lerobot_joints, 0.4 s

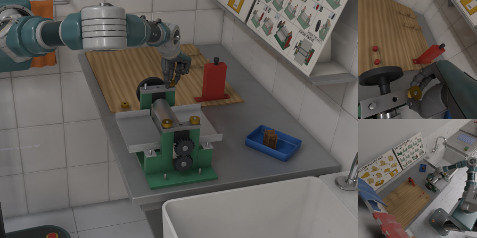R joints 129 56 -139 115 102 -32 3, 506 -150 1027, -1 1 -100, 70 71 0, 20, tips 16 29 124, 25 63 126, 5 63 125, -10 43 56, -22 42 51. Torso joints 720. Base. Camera -19 -1477 1739, 33 79 -51, 93 -36 6
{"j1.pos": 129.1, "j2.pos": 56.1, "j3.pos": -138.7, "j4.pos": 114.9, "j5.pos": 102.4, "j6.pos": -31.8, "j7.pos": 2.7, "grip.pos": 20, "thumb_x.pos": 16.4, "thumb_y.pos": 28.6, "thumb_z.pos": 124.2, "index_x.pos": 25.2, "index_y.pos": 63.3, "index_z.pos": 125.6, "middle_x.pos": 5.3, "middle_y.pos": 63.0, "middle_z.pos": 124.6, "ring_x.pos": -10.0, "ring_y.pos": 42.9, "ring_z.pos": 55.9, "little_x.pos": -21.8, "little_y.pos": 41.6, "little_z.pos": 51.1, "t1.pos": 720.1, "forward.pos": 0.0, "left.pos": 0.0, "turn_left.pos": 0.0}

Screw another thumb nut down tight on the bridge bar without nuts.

{"j1.pos": 122.5, "j2.pos": 57.2, "j3.pos": -128.1, "j4.pos": 122.9, "j5.pos": 67.2, "j6.pos": -48.4, "j7.pos": 58.8, "grip.pos": 5, "thumb_x.pos": 19.4, "thumb_y.pos": 55.7, "thumb_z.pos": 114.1, "index_x.pos": 21.5, "index_y.pos": 47.9, "index_z.pos": 120.1, "middle_x.pos": 5.3, "middle_y.pos": 52.3, "middle_z.pos": 119.6, "ring_x.pos": -10.2, "ring_y.pos": 43.2, "ring_z.pos": 55.6, "little_x.pos": -21.4, "little_y.pos": 41.5, "little_z.pos": 51.2, "t1.pos": 720.2, "forward.pos": 0.1, "left.pos": -0.1, "turn_left.pos": 0.0}
